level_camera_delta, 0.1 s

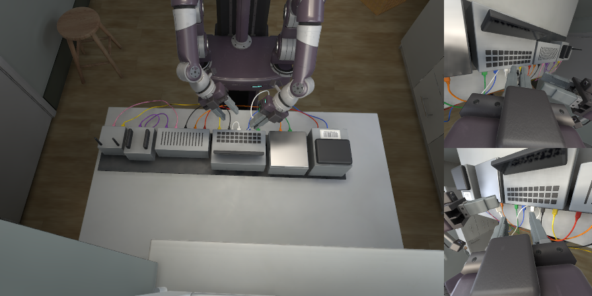R 7 947 563, 56 80 -21, -83 55 -12, 46. L 99 964 526, -61 77 -17, -79 -61 11, 8. Base. Camera 1139, -2 91 41, 100 2 0

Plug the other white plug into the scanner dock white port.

R503491491492497486500 L466493487489507510492 B500500500
